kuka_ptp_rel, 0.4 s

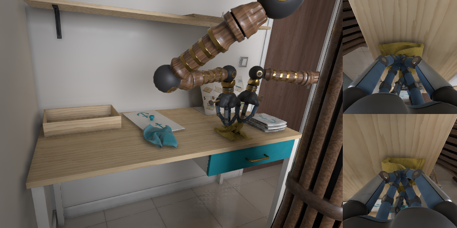R joints 59 54 -112 121 52 -83 -66, 485 -102 83, 0 17 -99, -70 70 12, 1, tips 0 -7 179, 11 0 178, -1 14 179, -8 3 181. L joints 47 52 -109 120 50 -85 -58, 468 17 85, 1 -17 -99, 72 69 -12, 1, tips 0 10 180, 10 1 179, -1 -10 179, -13 -3 181. Torso joints 490. Base. Camera -416 814 498, 85 -42 -32, -42 -90 7

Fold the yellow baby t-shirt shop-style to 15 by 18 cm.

R: PTP_REL {A1 1.22, A2 -0.28, A3 -1.94, A4 1.65, A5 -1.29, A6 0.01, A7 1.11}
R: GRIP(0.0)
L: PTP_REL {A1 1.29, A2 -0.46, A3 -2.29, A4 1.79, A5 -1.54, A6 0.00, A7 1.34}
L: GRIP(0.0)
